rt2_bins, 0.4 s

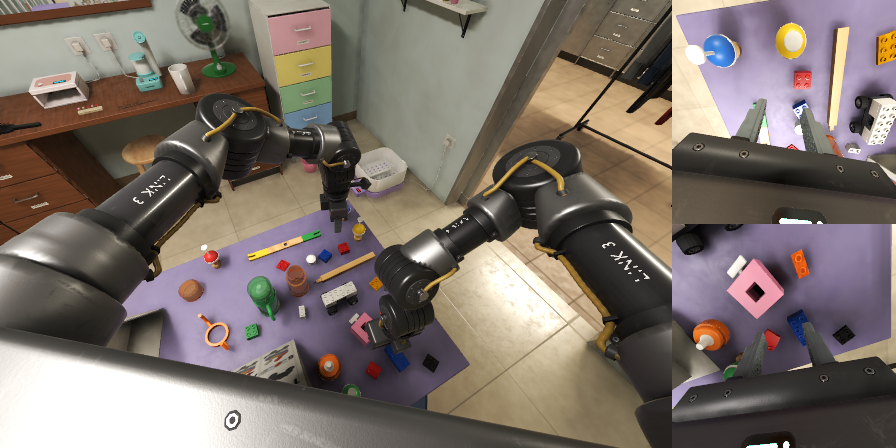R 297 -81 88, 0 1 -100, 44 -90 -1, 49. L 605 90 119, 0 0 -100, -96 -29 0, 46. Base. Camera 124 12 750, 60 10 -80, 16 -99 0

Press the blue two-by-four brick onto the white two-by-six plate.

0 117 104 118 128 128 176 142 128 128 128 128 128 128 149 128 128 128
